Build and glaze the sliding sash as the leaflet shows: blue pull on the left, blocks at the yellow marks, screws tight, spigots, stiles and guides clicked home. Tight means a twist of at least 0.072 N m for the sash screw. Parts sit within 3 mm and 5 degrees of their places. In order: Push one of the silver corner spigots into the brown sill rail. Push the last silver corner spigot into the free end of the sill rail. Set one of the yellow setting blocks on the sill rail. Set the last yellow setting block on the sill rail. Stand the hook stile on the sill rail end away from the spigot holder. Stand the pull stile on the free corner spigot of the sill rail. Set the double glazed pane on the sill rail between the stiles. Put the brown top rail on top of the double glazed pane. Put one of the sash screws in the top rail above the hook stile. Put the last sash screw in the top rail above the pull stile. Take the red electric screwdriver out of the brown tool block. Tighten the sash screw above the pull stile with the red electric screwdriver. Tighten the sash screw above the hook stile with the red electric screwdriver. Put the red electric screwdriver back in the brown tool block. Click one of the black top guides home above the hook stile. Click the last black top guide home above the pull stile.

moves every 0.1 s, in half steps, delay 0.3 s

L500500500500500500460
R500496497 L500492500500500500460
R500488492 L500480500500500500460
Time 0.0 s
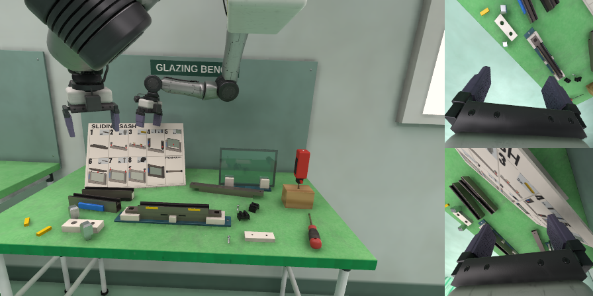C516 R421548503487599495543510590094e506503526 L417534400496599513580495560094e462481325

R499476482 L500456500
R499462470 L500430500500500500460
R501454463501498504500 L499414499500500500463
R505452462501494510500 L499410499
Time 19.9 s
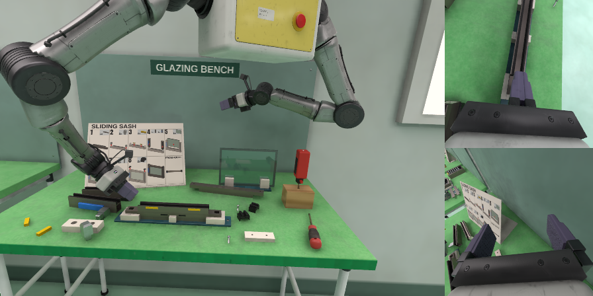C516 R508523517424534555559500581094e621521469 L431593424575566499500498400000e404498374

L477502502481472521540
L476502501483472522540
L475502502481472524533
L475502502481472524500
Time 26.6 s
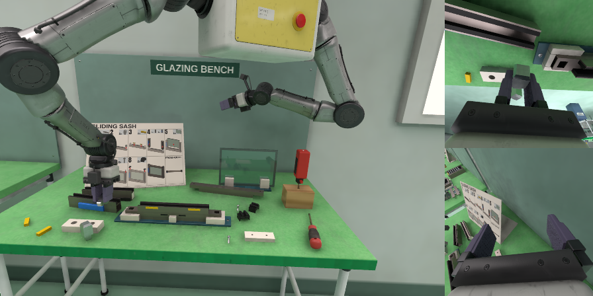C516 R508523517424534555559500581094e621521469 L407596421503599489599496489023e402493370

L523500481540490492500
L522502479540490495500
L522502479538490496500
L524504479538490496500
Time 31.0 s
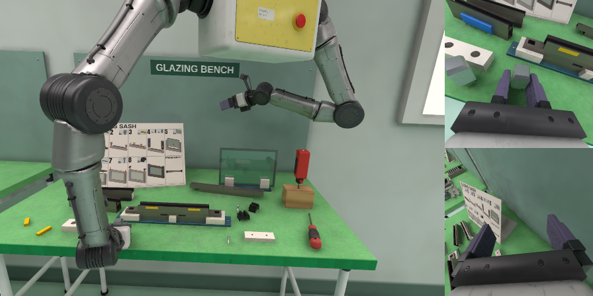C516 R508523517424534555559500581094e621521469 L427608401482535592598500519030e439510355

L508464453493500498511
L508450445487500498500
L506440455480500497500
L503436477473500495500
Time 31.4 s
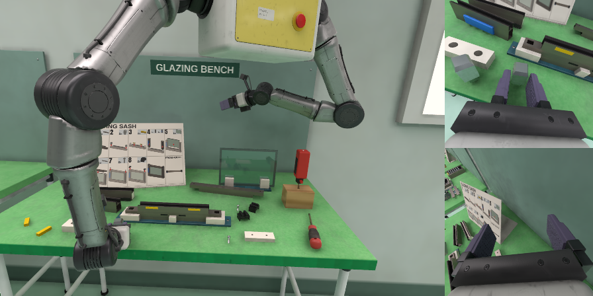C516 R508523518424534555559500581094e621521469 L428605397482535592598500519030e438507351

L498444510470500495500
L492462541470502495500
L492482555475502494500
L495494547483500497500
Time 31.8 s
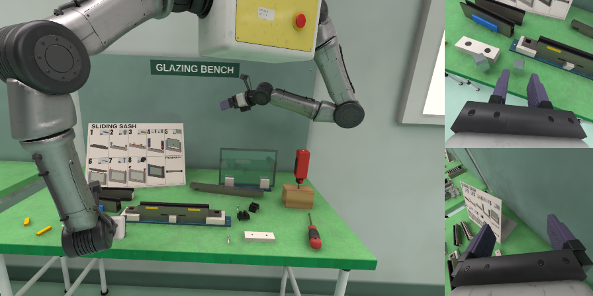C516 R508523517424534555559500581094e621521469 L429594388483548586598500519039e431491340

L497500525492500497500
hold
hold
L500500500
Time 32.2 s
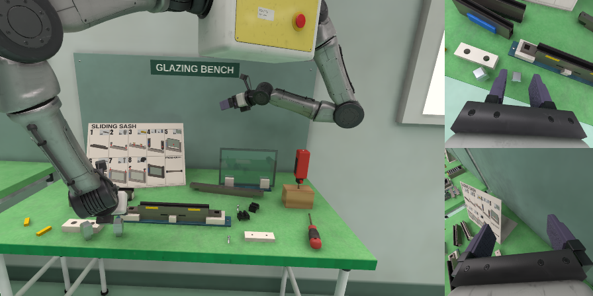C516 R508523518424534555559500581094e621521469 L428589397485563576598501519041e426482338

hold
L500502503
L500508503
L500518506
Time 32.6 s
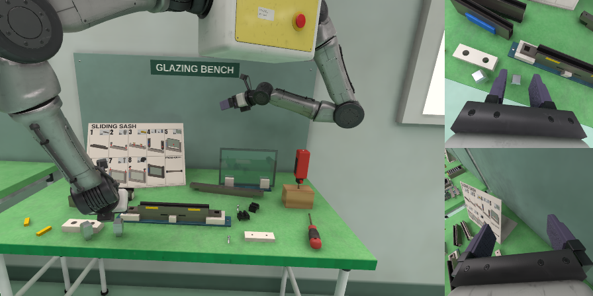C516 R508523517424534555559500581094e621521469 L428589398486564576598500518041e425482338

L498530510
L497538514
L498540516
L497542514497500500500
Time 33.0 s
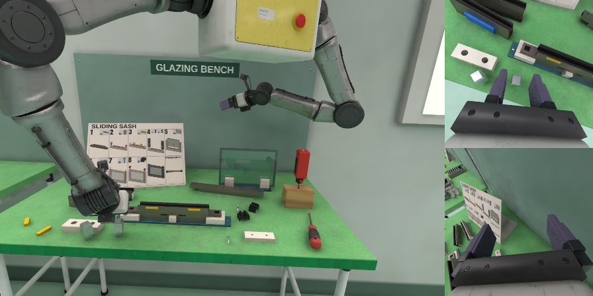C516 R508523517424534555559500581094e621521469 L428591399486564576598500518041e426484339

L497540514
L497534511
L498524507500498500500
L499514504
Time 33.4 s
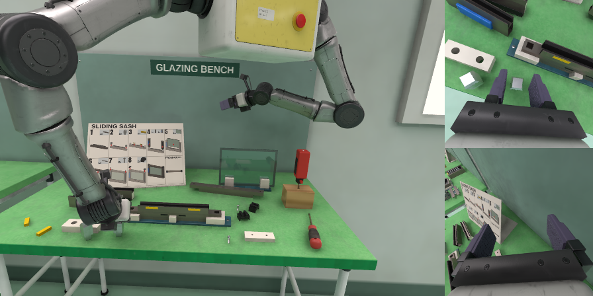C516 R508523517424534555559500581094e621521469 L427599402486564576598500518041e428491343

hold
hold
L501500499500500500460
L501500499500500500460
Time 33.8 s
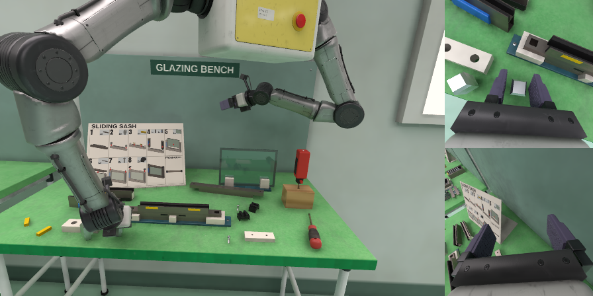C516 R508523517424534555559500581094e621521469 L427604404485564575598500519041e429496346

L500500500500500500460
L500498500500500500463
hold
L500500500
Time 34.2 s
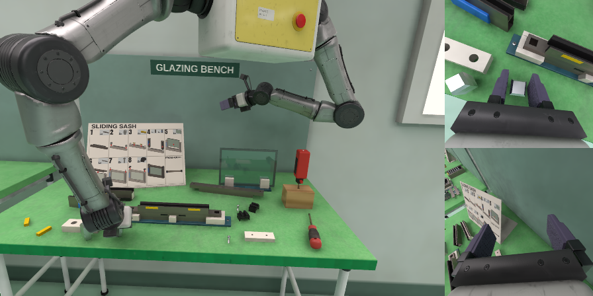C516 R508523517424534555559500581094e621521469 L427604404485564575598500519032e429497346

hold
L499494499
L500484500e503488489
L500474500
L500468500
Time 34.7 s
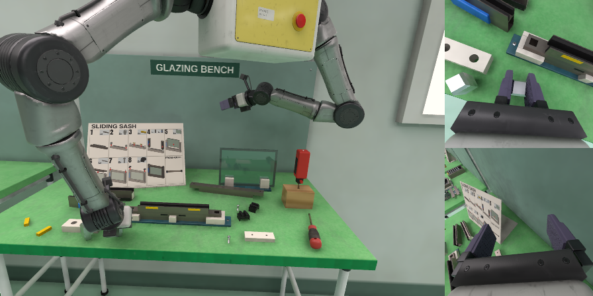C516 R508523517424534555559500581094e621521469 L427604404485564575598500519024e429496346

L499470499
L500478500
hold
L501496501
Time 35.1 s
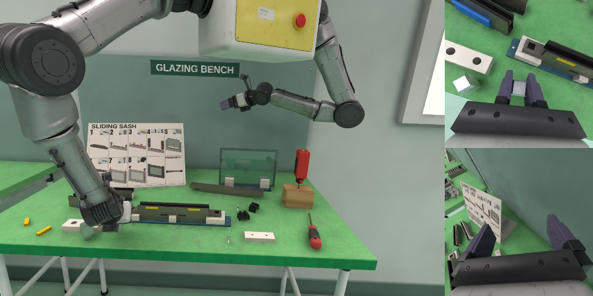C516 R508523517424534555559500581094e621521469 L427600404485564575598500519024e429493343

hold
hold
L499498501500496500500
L497494506500488500500
L498490510500476500500
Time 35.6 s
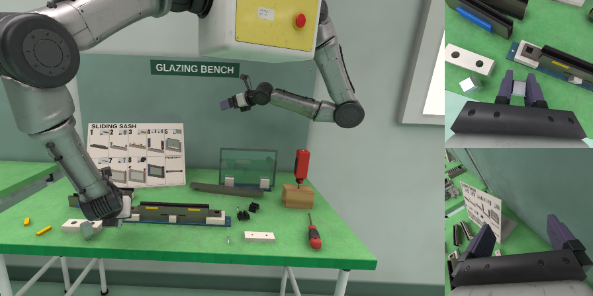C516 R508523517424534555559500581094e621521469 L427597404485564575598500519024e428490341

L498486516500468500500
L498486518500462500500
L495486521500460500500e626526475
L497488520500460500500e650536488
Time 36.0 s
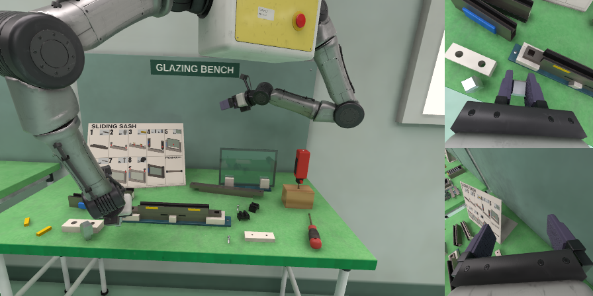C516 R508523517424534555559500581094e621521469 L426596405479564574596500527024e433491339

L497490520499458501500e663542507
L497490523500458503500e642542524
L498490524501460501500e591534528
L497494523501460501500e541526525
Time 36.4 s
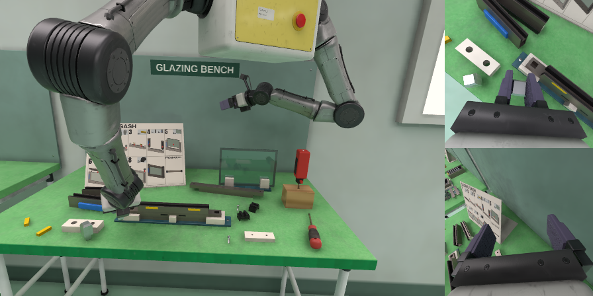C516 R508523517424534555559500581094e621521469 L425593409460565565585500552024e457496335

L494496523500460500500e522526526
L498498524500460500500
L501500524499460499500
L501500521500458500500
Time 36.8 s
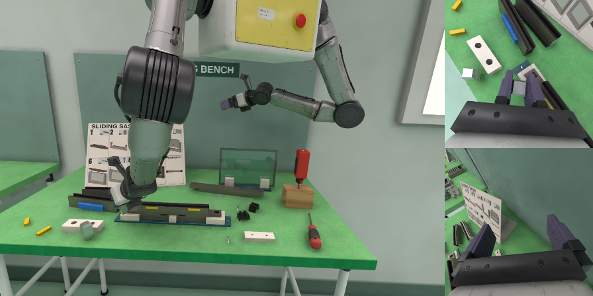C516 R508523517424534555559500581094e621521469 L425591413442564551566500575024e477503340

L498498521500458500500
L501500521500460500500
L500500523500460500500
L500502520500462500500
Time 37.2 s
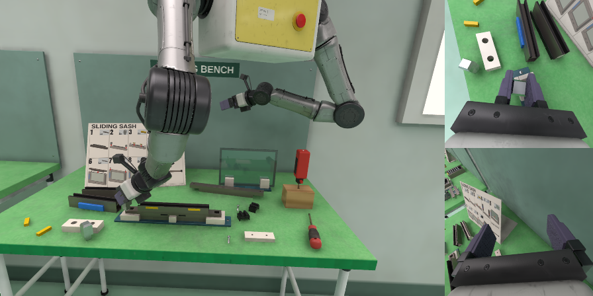C516 R508523517424534555559500581094e621521469 L424591418431564532542500591024e483509347

L501502518500466500500
L501506513499476501500
L500508508499486501500
L499506501500494500500
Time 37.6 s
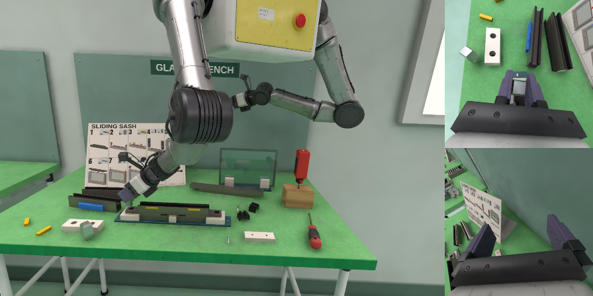C516 R508523517424534555559500581094e621521469 L424591422424564512515500599024e492516358

L499504499
hold
L500502500
hold
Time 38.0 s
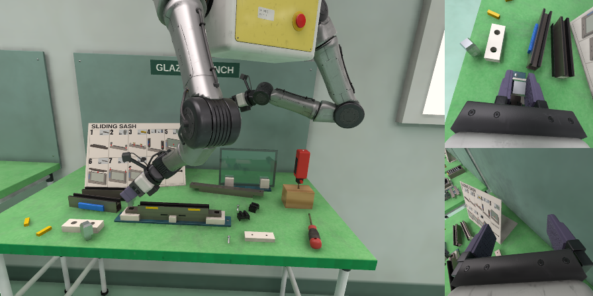C516 R508523517424534555559500581094e621521469 L424593424423564502503500600024e495519364

hold
L501502501500498500500
L503504503
L503506503
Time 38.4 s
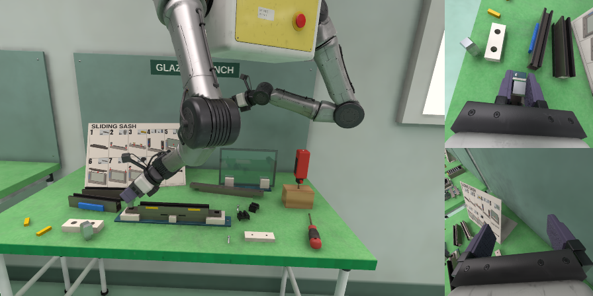C516 R508523517424534555559500581094e621521469 L424593424423564502503500600024e495519364

L500508500
L500516500
L500522500
L500524500
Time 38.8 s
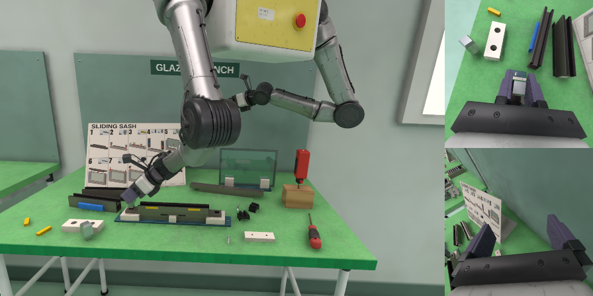C516 R508523517424534555559500581094e621521469 L425594424423564501502500600024e495519365

L500524500
L500520500
L500512500
L500510500
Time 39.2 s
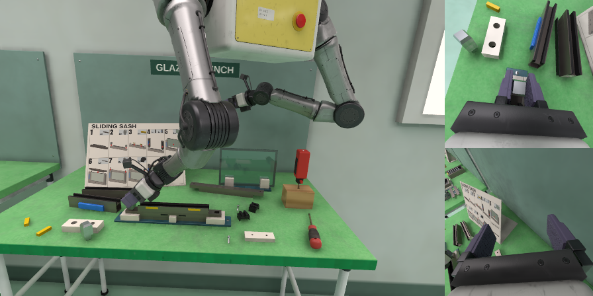C516 R508523517424534555559500581094e621521469 L425598424423564501502500600024e495521367

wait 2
L500500500
L500492500
L500490500
hold
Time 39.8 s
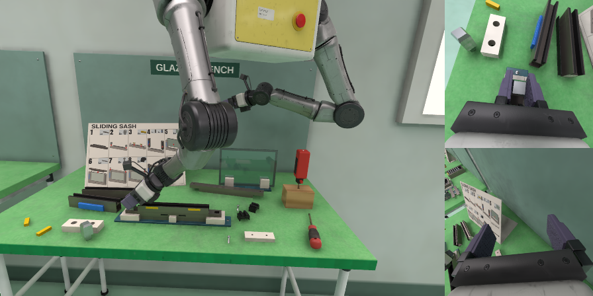C516 R508523517424534555559500581094e621521469 L424599424423564501502500600024e494521368

hold
hold
L501502501
L500508500500500500514
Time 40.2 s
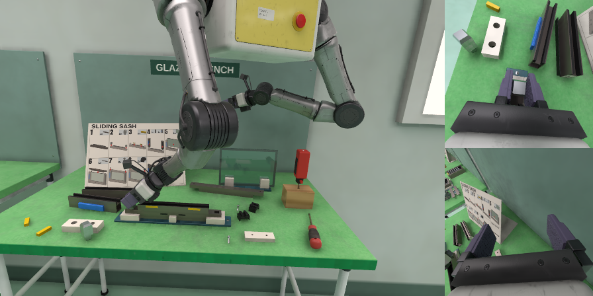C516 R508523517424534555559500581094e621521469 L424598424423564501502500600024e494521367

L500506500500500500507
L500502500
hold
hold
hold
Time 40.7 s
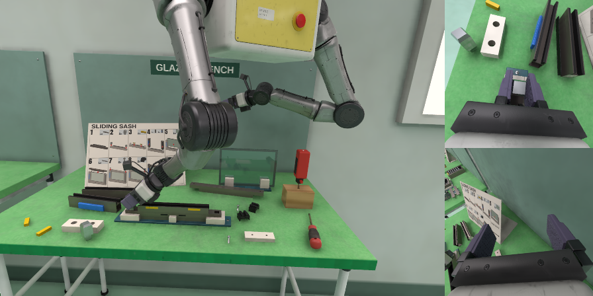C516 R508523517424534555559500581094e621521469 L424599424423564501502500600024e494521368

hold
L503492500
L508480500
L516462499
L520448497
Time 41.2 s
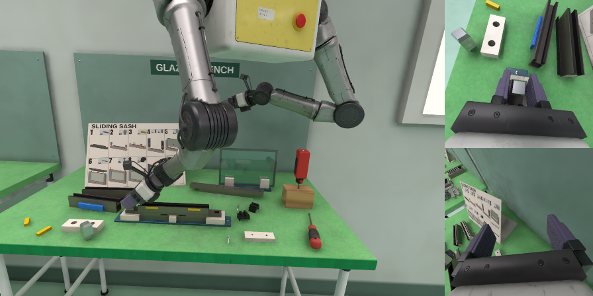C516 R508523517424534555559500581094e621521469 L424599424423564501502500600031e494521367

L520440497500502500500
L517442497500506500511
L506456494500516500500
L496474490500526500500
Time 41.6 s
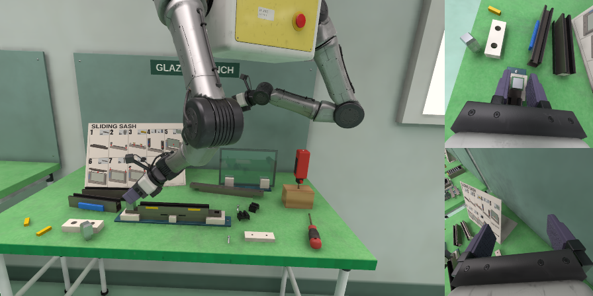C516 R508523517424534555559500581094e621521469 L427592424423564501502500600031e497518365

L486486486500534500500
L482494484500538500500
L479496484500540500500
L479498484500542500500
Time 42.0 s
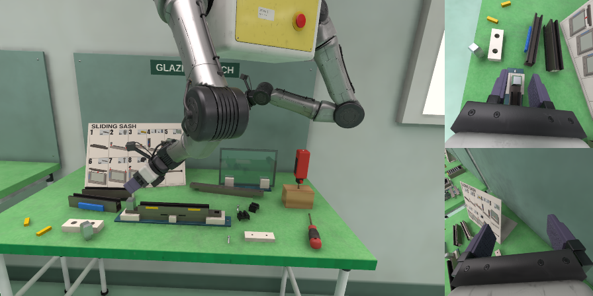C516 R508523517424534555559500581094e621521469 L429583423424564509512500599042e497513356

L480498483500542500500
L482500481500542500500
L483500483500540500500
L483500483500540500500
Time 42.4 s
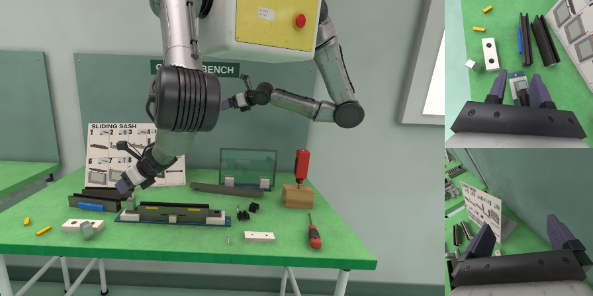C516 R508523517424534555559500581094e621521469 L425582420429564530539500592042e484506344

L482500484500540500500
L482500481500542500500
L482502481500542500500
L483502483500540500500
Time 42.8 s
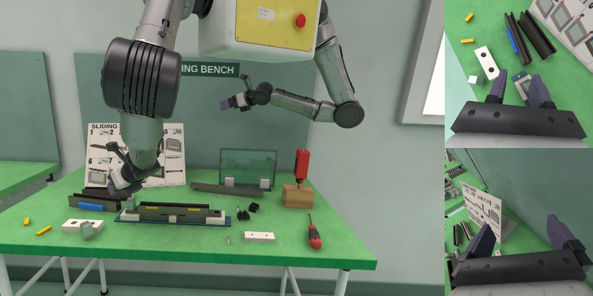C516 R508523517424534555559500581094e621521469 L422582417441564549564501577042e471499336

L483504483500540500500
L486504480500540500500e527512508
L486504480500540500500
L485504481500542500500
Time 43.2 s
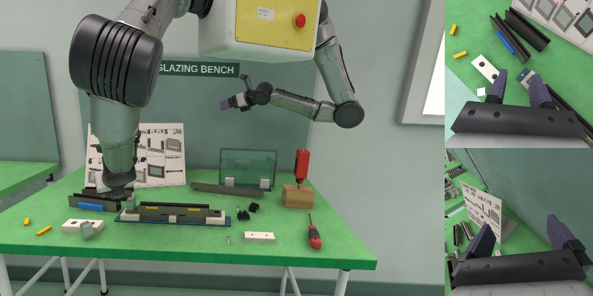C516 R508523517424534555559500581094e621521469 L418582413458564564584501555042e466495333

L483506480500542500500
L485506479500540500500
L485506479500540500500
L486506480500542500500
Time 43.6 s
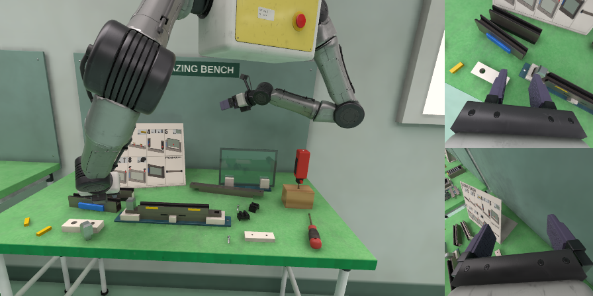C516 R508523517424534555559500581094e621521469 L415583409478564573596501528042e468497334

L483508480499542499500
L485508479499540499500
L485508479500540500500
L486510477500540500500
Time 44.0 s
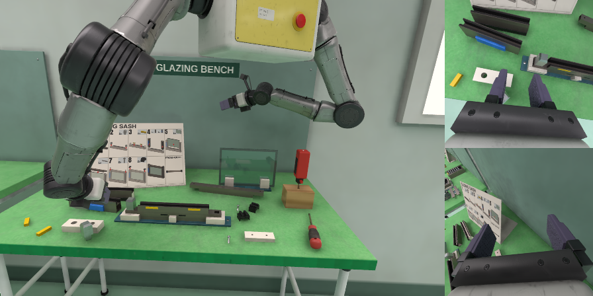C516 R508523517424534555559500581094e621521469 L412584404500564577600501499042e460497335

L486510477500542500500
L486510477499542499500
L486512477499540499500
L486512480500536500500
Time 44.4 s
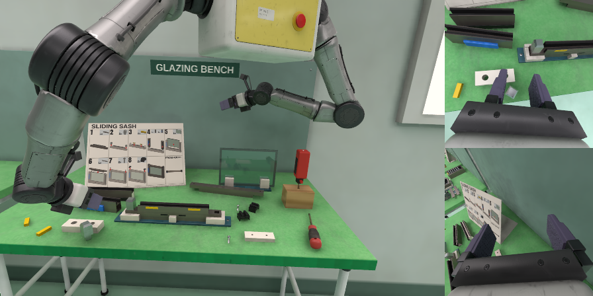C516 R508523517424534555559500581094e621521469 L409586400522564573596501471042e448498338

L490508484500528500500
L495504489500518500500
L497502494
hold
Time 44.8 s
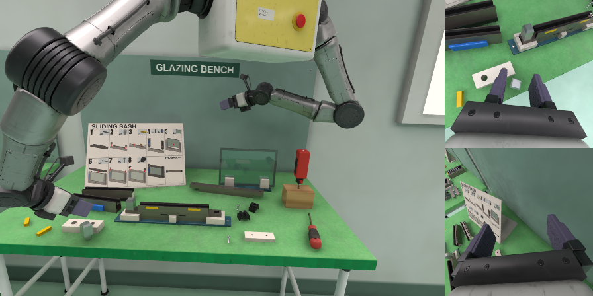C516 R508523517424534555559500581094e621521469 L406588395542564564584500445042e437499343

hold
hold
L500506500499502501500
L503512503
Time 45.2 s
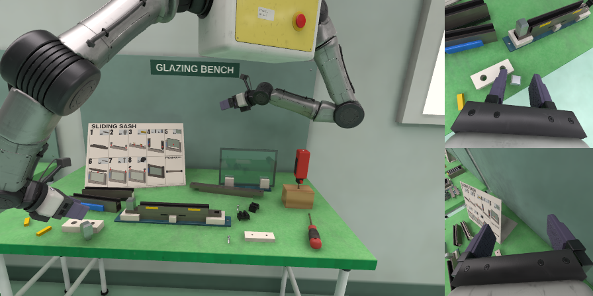C516 R508523517424534555559500581094e621521469 L405589394547564561579500439042e434499345

L504524507
L508534509
L510542513
L510544513
L508542511
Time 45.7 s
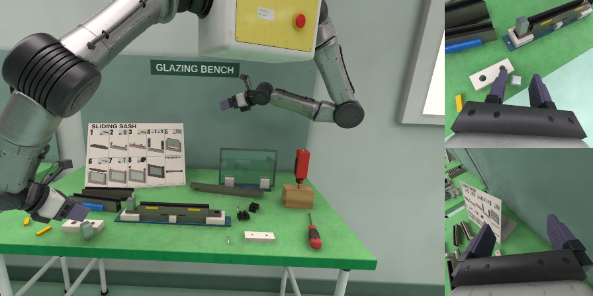C516 R508523517424534555559500581094e621521469 L406591394547565560578500438042e434500346

L508538509
L507528507499500499500
L504518504
L500508503
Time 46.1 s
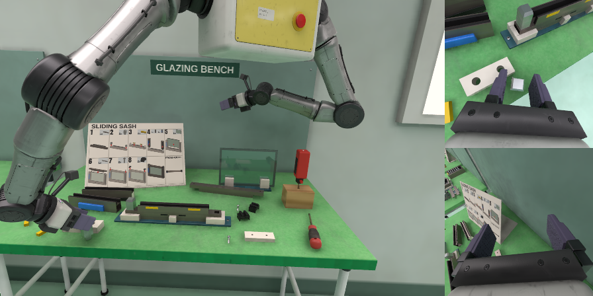C516 R508523517424534555559500581094e621521469 L407600397547564560578501438042e435507352

hold
hold
L500500500500500500460
L500500500500500500460
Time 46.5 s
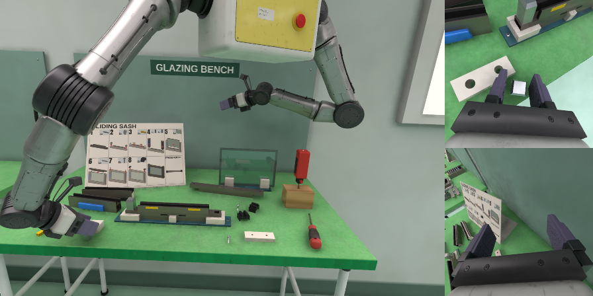C516 R508523517424534555559500581094e621521469 L408604398548564560578500438042e435510356

L500500500500500500460
hold
hold
L500500500500500500468
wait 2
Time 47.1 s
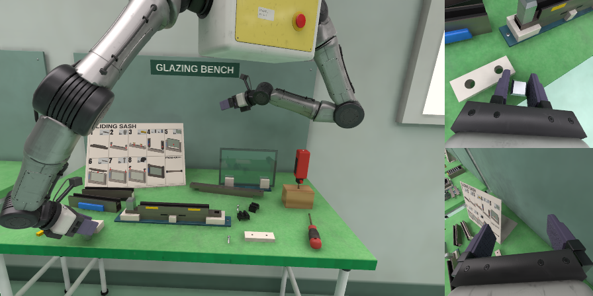C516 R508523517424534555559500581094e621521469 L408604398548564560578500438028e435510356

L500498500
L500492500
L500486500
L500474500
L500466500
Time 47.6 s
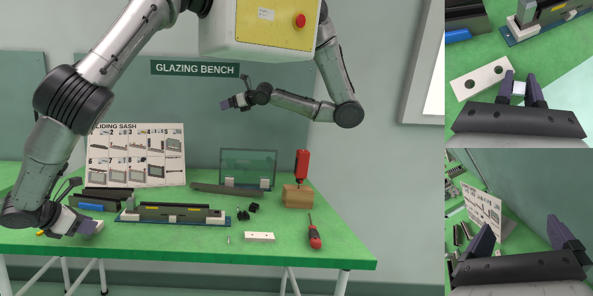C516 R508523517424534555559500581094e621521469 L408604398548564560578500438024e435510356

L499470499
L499480499
L501490501
hold
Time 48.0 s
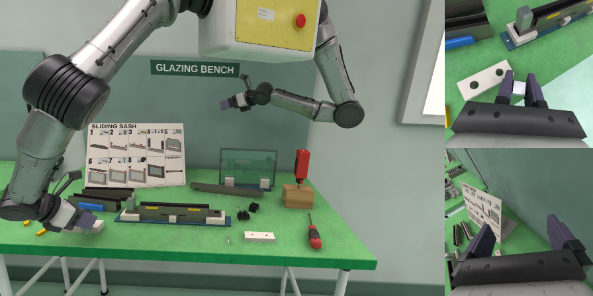C516 R508523517424534555559500581094e621521469 L408599398548565560578500438024e435506352

L500498500
hold
L500498500
L506486500500504500500
L511466503500508500500
L524438505500514500500
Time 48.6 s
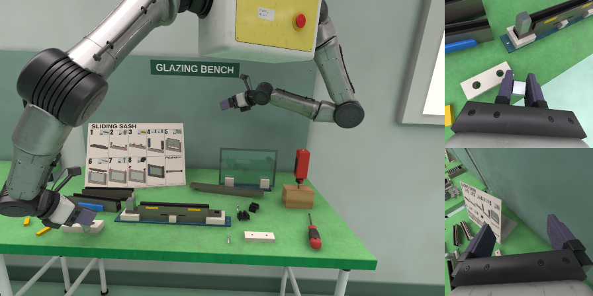C516 R508523517424534555559500581094e621521469 L408597398548565560578500438024e435504350

L539416509500520500500
L559408512500524500500e501430446
L573412518501524499500e504434452
L587424521501524499500
